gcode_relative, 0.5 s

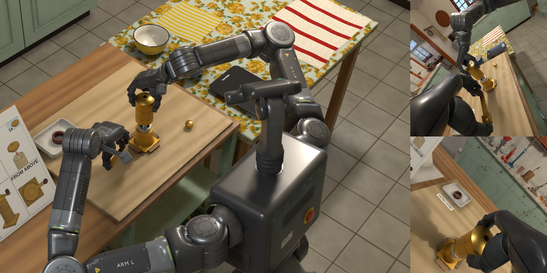R 510 -102 178, 1 0 -100, 97 26 1, 47, tips 15 15 125, 24 77 126, 6 76 126, -10 42 56, -22 41 51. L 403 137 240, 6 -20 -98, -29 93 -21, 68, tips 16 -6 124, 24 -93 125, 6 -85 125, -10 -43 56, -22 -42 51. Base. Camera -418 1008 1571, 37 -58 -72, -78 -61 9

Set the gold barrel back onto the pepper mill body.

T1 G91 G1 X-2.5 Y0.1 Z-7.3 A0.0 B0.0 C0.0 S31.8
T2 G91 G1 X0.0 Y0.0 Z0.0 A0.0 B0.0 C0.0 S53.4
